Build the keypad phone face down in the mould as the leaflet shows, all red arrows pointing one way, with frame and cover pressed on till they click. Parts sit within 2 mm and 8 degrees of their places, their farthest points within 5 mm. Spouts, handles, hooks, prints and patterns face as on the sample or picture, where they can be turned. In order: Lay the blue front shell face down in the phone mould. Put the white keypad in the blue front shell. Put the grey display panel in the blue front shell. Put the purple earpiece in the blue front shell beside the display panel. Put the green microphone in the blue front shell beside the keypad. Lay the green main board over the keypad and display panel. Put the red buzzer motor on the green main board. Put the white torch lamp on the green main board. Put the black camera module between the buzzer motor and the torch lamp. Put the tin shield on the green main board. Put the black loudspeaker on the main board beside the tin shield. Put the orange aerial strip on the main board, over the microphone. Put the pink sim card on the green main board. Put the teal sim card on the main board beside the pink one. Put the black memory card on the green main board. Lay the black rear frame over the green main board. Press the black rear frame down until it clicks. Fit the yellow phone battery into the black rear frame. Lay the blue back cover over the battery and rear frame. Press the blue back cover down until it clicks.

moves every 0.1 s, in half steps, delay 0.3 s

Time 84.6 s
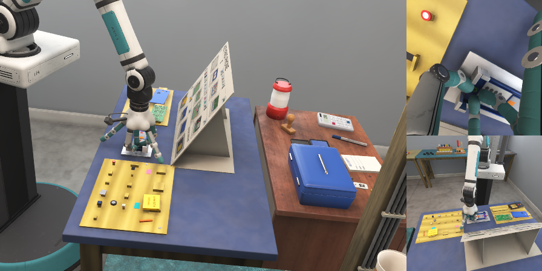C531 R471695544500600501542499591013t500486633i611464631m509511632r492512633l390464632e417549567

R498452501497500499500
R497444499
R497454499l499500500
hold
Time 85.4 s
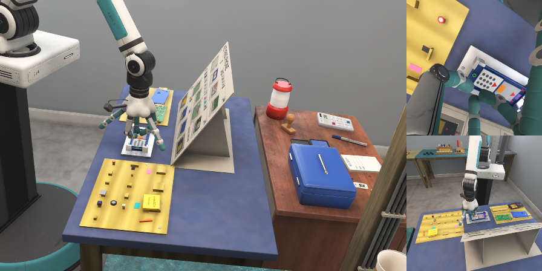C531 R470683544500600500542500591013t500486633i613463629m509511632r492512633l387463629e410543570

Rt500481512m510515512r489515512
R497498499t500459517m524533517r476533517
Rt500442512m535548512r465548512
Rt500447502m532544503r468544502
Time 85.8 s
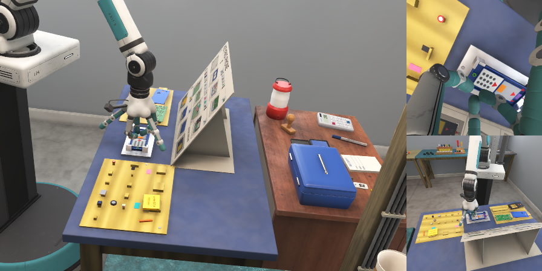C531 R471684544500600500542500591017t500483635i613463629m510513634r490513635l387463629e411543570

Rt500465496m522530497r478531496
Rm511515496
hold
hold
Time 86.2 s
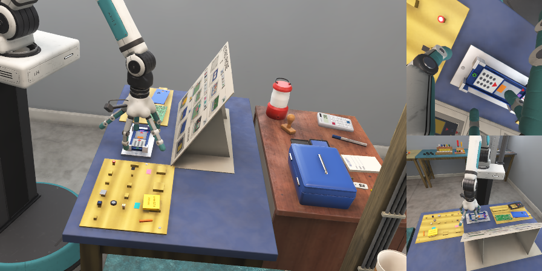C531 R471683544500600500542500591128t500426651i613463629m542558651r458558651l387463629e410543570

R500498506500502500500t500508500m499498500r501497500
R501498515500504500500t500512500m496495500r504494500
R501498521500506500500t500512500m495493500r505492500
R501498523500508500500t500508499m494492499r506492499
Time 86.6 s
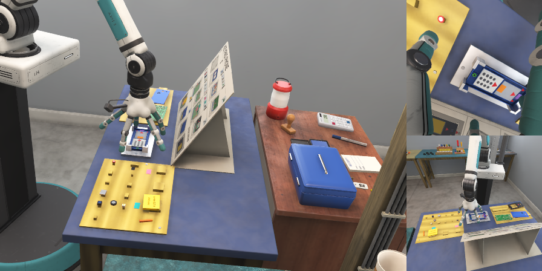C531 R471683544500600500542500591158t500410647i613463629m552572647r448573647l387463629e410543570

R503498527502512499500t500506499m494492499r506492499
R505498532502514499500t500504500m494492500r506492500
R505498539500516500500t500504500m494492500r506492500
R506500542500520500500t500505500m494491500r507491500
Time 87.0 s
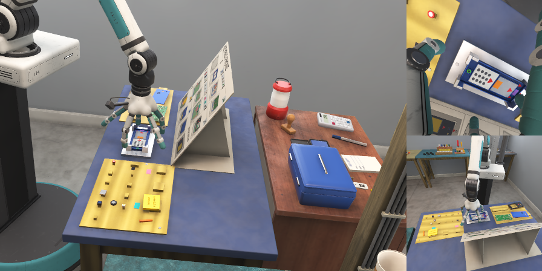C531 R471683548500600499546501589140t500424647i613463629m547564647r453564647l387463629e411543572

R507500544500524500500t500507500m493491500r507491500
R507498544500524500500t500508500m493491500r507491500
R504498543500524500500t500508500m493491500r507491500
R504498541502526499500t500507500m493490500r507490500
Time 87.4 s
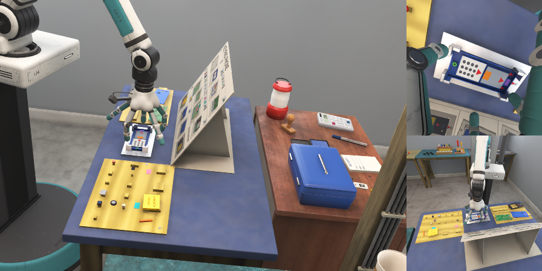C531 R473683557500600500559500581116t500431646i613463629m538552647r462552647l387463629e412542577

R505498540502526499500t500507500m493490500r507490500
R505498540500526500500t500508500m493490500r507490500
R505498539500526500500t500509500m497496500r503496500
R505498539502526499500t500510500m497496500r503496500
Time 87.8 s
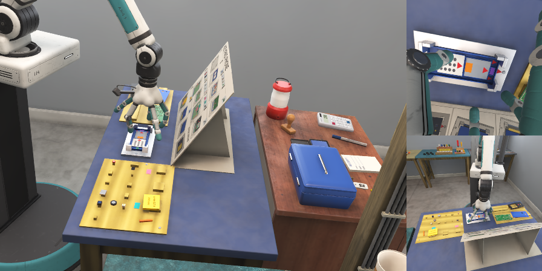C531 R475683565500600500571500570094t500440646i613463629m531543647r469543647l387463629e412542580

R504498537502526499500t500511500m498497500
R505498539500526500500t500501500m499499500r501499500
R507498538500526500500t500505498i498501502m496494498r504494498l501500501
R507498538500526500500t500502500i500499500m499499500r500499500l501500500
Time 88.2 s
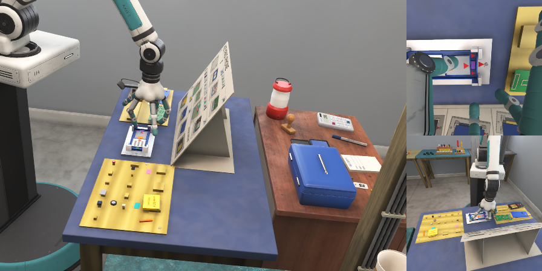C531 R476683575500600500585500553072t500452647i613463629m525534647r475534647l387463629e413542585

R505500539500526500500t500504500i500499500
R505498539502526499500t500503501i501500499r499502501l499500499
R505498540502526499500t500506499i499501501m497495499r504496499l498500498
R506498542500526500500t500501500i500501500m501501500r500501500
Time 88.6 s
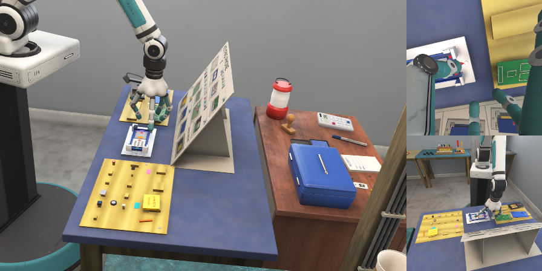C531 R478683583500600500593500537063t500457646i612464630m522531646r478530646l388463630e414542588

R506498542500524500500i502499498r499501500l496499496
R506498542499522498500l496499496
R505498540501520497500i503499497m501501500
R505498539502518499500i501500499
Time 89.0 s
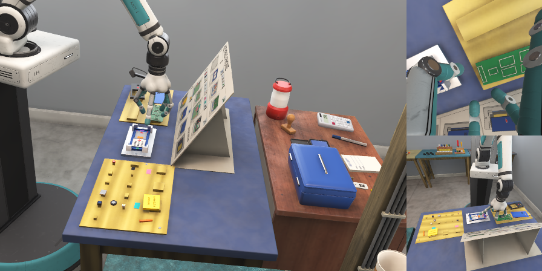C531 R480683593500600500599501516060t500461646i610464632m522530646r478531646l391465633e415543593

R503500533500516500500l496498496
R504502530500514500500
R503504527502510499500i502499498
R501504523502508499500
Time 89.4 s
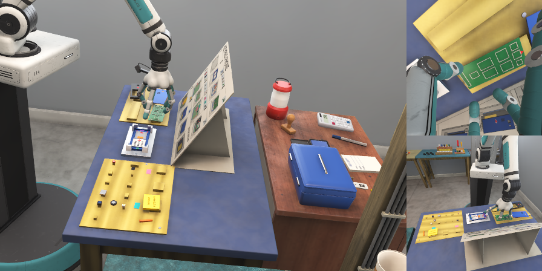C531 R481684602500600500600500501063t500460646i612464630m523532646r477532646l391465632e416543597

R501506516500506500500
R499508511
R500508506
R499508503
